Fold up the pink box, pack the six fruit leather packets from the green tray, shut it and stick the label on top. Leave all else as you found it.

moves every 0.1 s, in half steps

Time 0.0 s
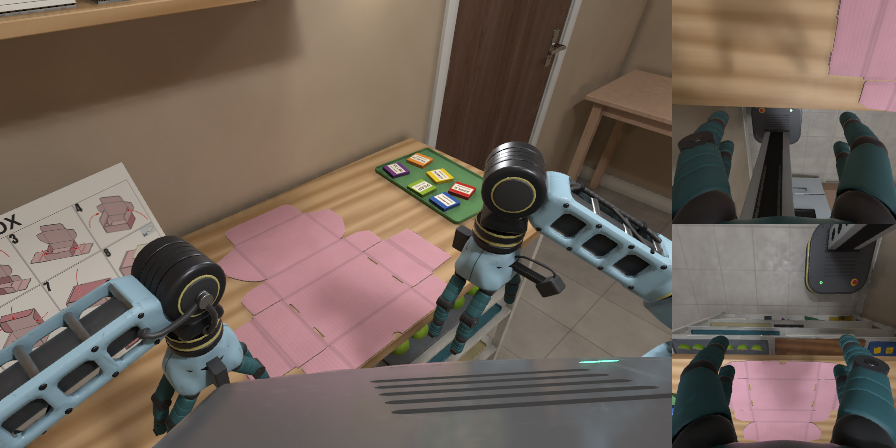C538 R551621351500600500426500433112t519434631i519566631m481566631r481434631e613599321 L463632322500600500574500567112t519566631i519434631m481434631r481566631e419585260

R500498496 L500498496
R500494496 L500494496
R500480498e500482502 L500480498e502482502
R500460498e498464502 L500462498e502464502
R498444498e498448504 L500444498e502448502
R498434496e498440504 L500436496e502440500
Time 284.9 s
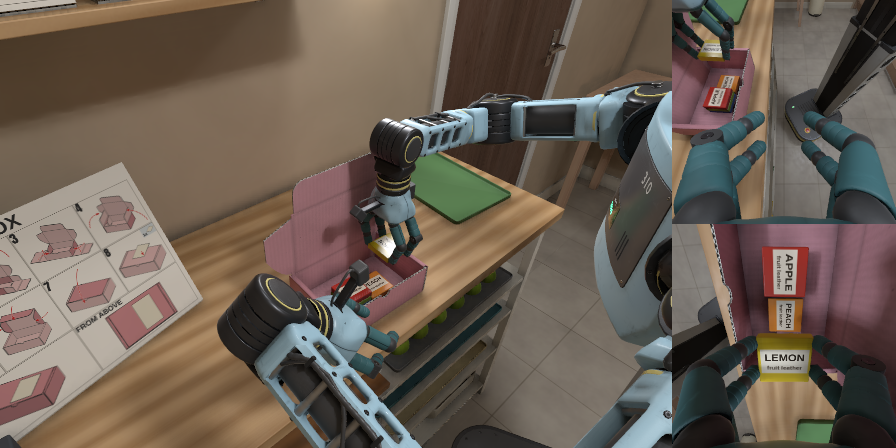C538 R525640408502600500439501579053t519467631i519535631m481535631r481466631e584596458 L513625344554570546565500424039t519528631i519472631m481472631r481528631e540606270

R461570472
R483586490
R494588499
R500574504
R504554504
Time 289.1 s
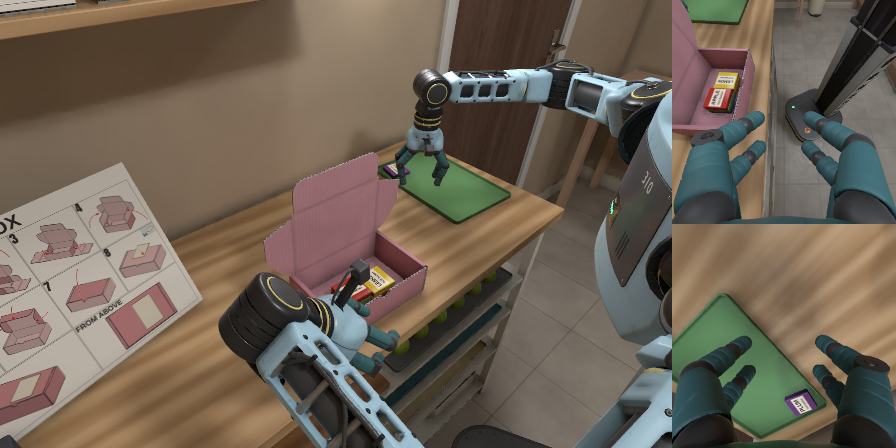C538 R552642480501600499400501500066t519459631i519541631m481541631r481459631e629588484 L513624344554570546565500424039t519528631i519472631m481472631r481528631e540606270

R475514660502446502500
R475514660504444502500
R475514660504444502500
R476512650504448500500
R485508605504464500500
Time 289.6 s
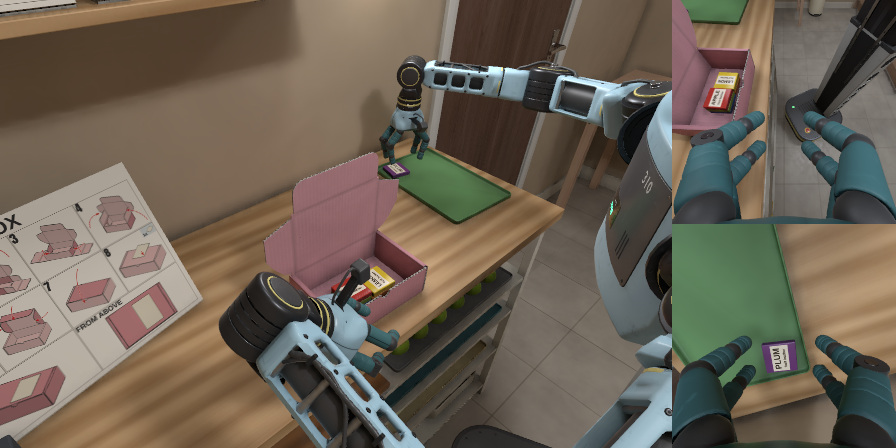C538 R547645514500600498407499462066t519459631i519541631m481541631r481459631e616589481 L513624344554570546565500424039t519528631i519472631m481472631r481528631e540606270

R492504553504480500500
hold
hold
hold
hold
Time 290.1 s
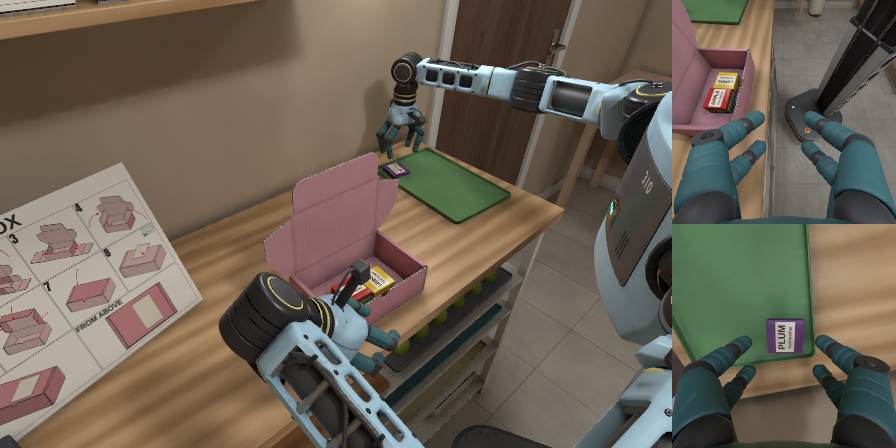C538 R546646521500600499411500454066t519459631i519541631m481541631r481459631e610588480 L513624344554570546565500424039t519528631i519472631m481472631r481528631e540606270

R517526508t500496500i500505500m500504500r500496500
R535550516502502500500
R540562518
R535556514500502500500
R521544508500502500500
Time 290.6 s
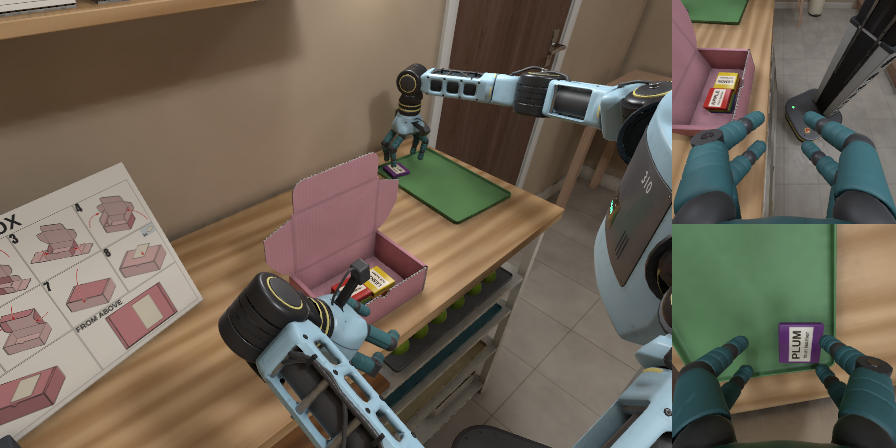C538 R551654524500600500411500455074t519455631i519545631m481544631r481456631e614591480 L513624344554570546565500424039t519528631i519472631m481472631r481528631e540606270

R512534501
R512520499e504502500
R520510500e515496506
R530504503
R534502504i500498500
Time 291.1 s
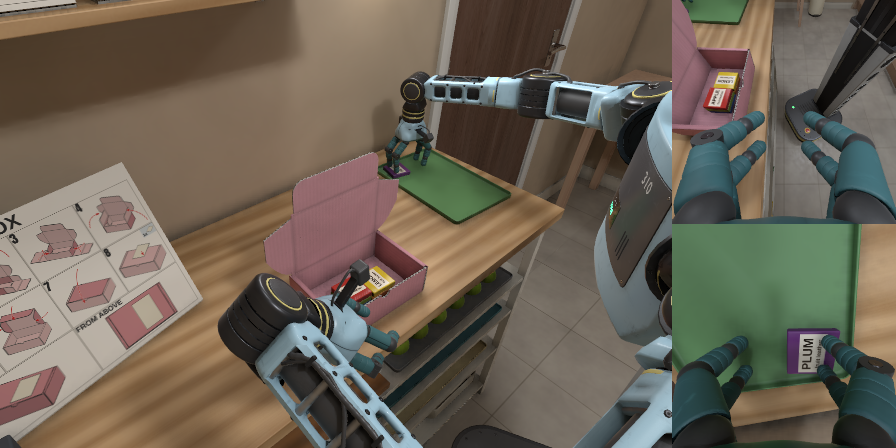C538 R554659524500600500410500455076t519455631i519547631m481546631r481456631e616592481 L513625344554570546565500424039t519528631i519472631m481472631r481528631e540606270

R532500505
R524496503
R503482494m500498500
R483466486i500497501m500498501
R466454480i500499500m500499500
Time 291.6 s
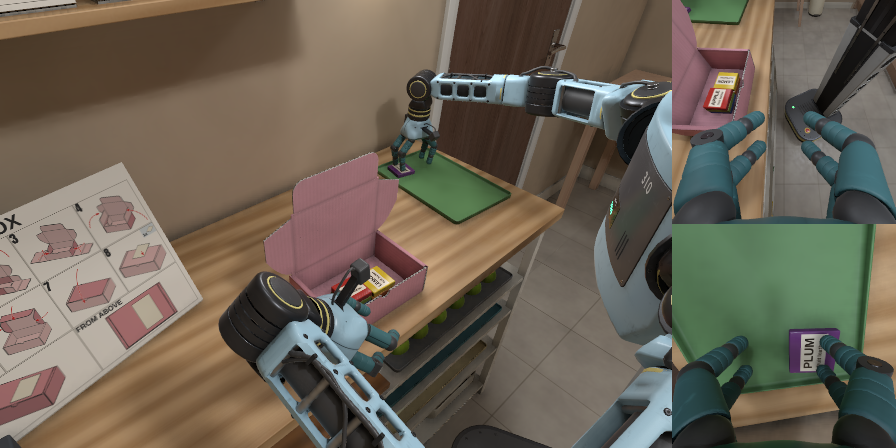C538 R556657524500600500410500455073t519455631i519545631m481545631r481455631e620591482 L513624344554570546565500424039t519528631i519472631m481472631r481528631e540606270

R464452478
R474464483i500501500
R487480491
hold
hold
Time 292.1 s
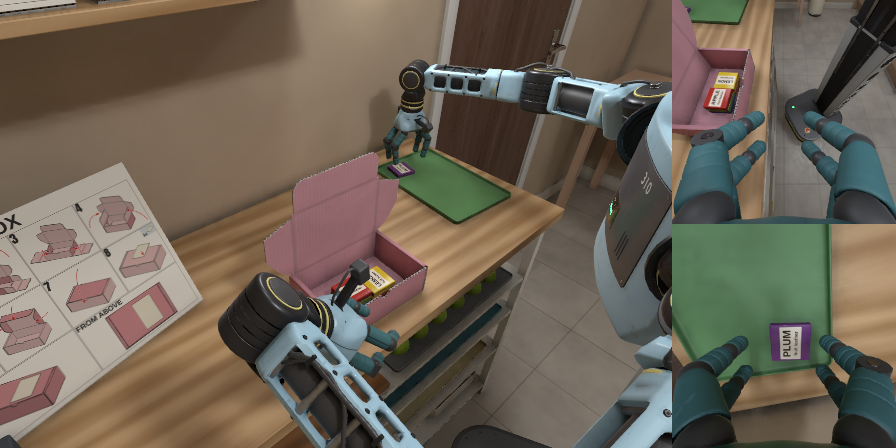C538 R551650522500600500410500455074t519455631i519545631m481545631r481455631e616589481 L513625344554570546565500424039t519528631i519472631m481472631r481528631e540606270

R502498498
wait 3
R502498496
hold
hold
R500498496
hold
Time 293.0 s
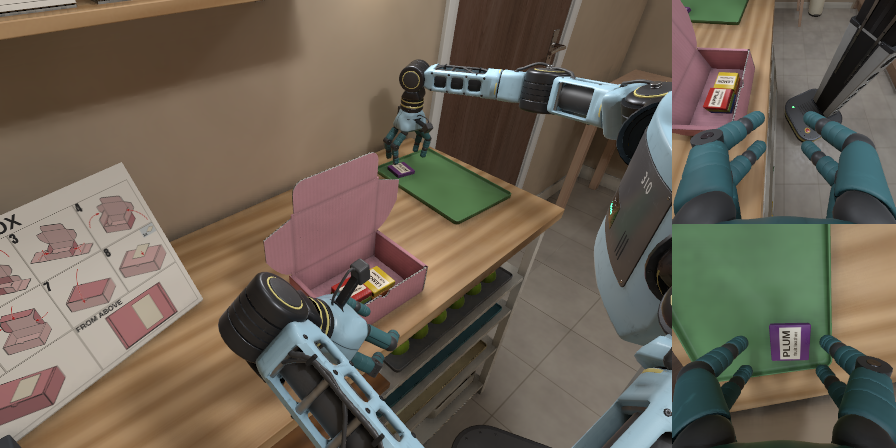C538 R551650521500600500410500455074t519455631i519545631m481545631r481455631e617589481 L513624344554570546565500424039t519528631i519472631m481472631r481528631e540606270

hold
hold
R494516497500498500500t500503500i500497500m500497500r500503500
R486534497500496500500t500507500i500491500m500491500r500509500
R484546496t500502500i500497500m500497500r500503500
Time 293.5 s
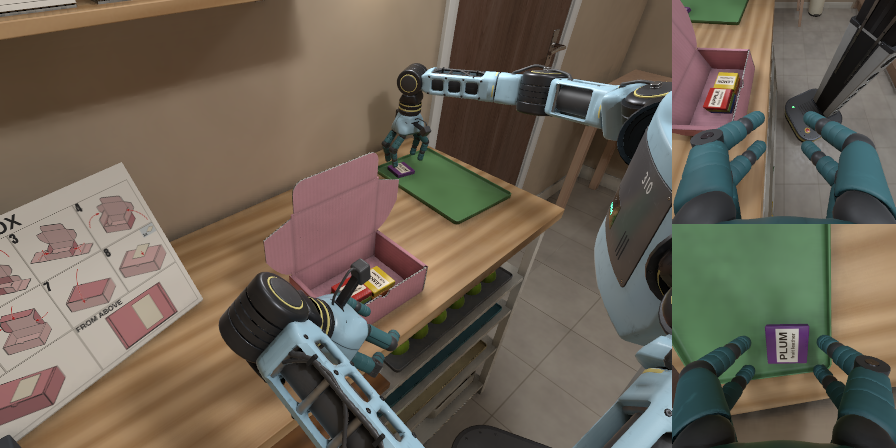C538 R550654521500600500411500454065t519459631i519540631m481540631r481460631e615590481 L513624344554570546565500424039t519528631i519472631m481472631r481528631e540606270

R490548497t500507500i500491500m500490500r500509500
R496540498t500499500i500501500m500502500r500498500
R502532498
R502520498r500496500
Rm500502500
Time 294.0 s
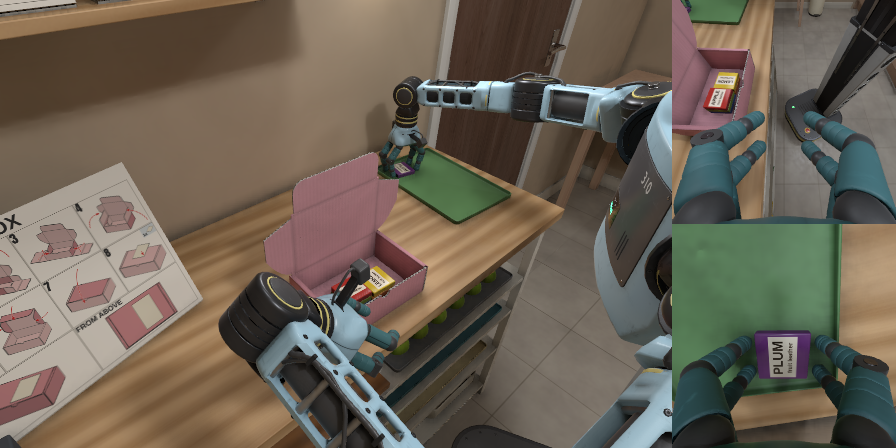C538 R549661521500600500411500454065t519459631i519540631m481541631r481460631e611593479 L513624344554570546565500424039t519528631i519472631m481472631r481528631e540606270

hold
hold
Rt500505500i500495500m500495500r500505500
hold
Rt500505500i500495500m500495500
Rt500505500i500495500m500495500r500505500
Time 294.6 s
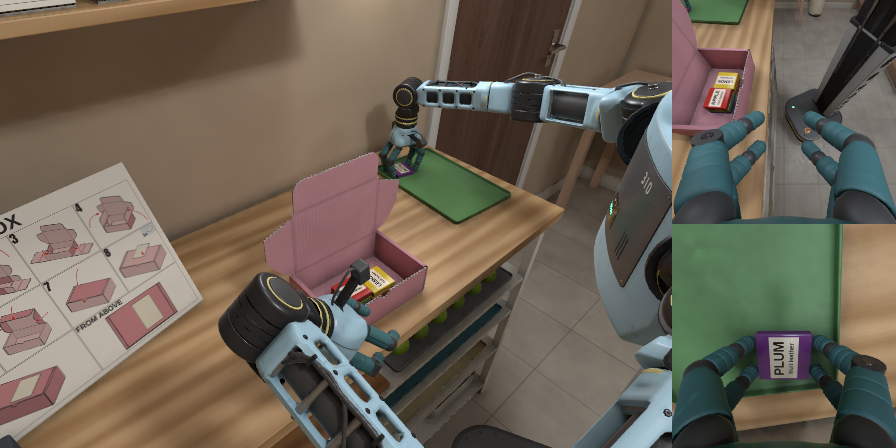C538 R548661521500600500411500454057t519464631i519537631m481536631r481463631e611593479 L513624344554570546565500424039t519528631i519472631m481472631r481528631e540606270

Rt500505500i500495500m500495500r500505500
Rt500501500i500498500m500498500r500501500
Rt500504500i500492499m500492499r500507499
Rt500509499i500485498m500485498r500514498
R502496498t500512498i500482497m500482497r500518497
R502476498t500511498
R502456498
R502438498
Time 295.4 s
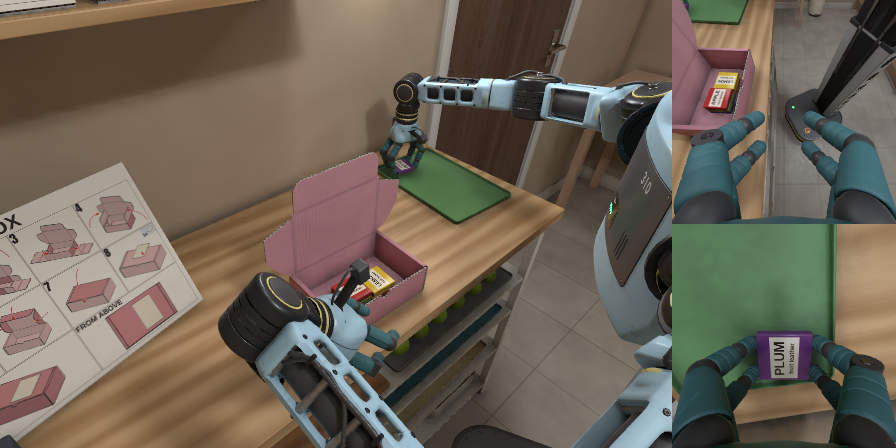C538 R548659521500600500411500454053t519466631i519535631m481535631r481466631e612592479 L513625344554570546565500424039t519528631i519472631m481472631r481528631e540606270

R502436498
R502452496
hold
hold
R502496498
hold
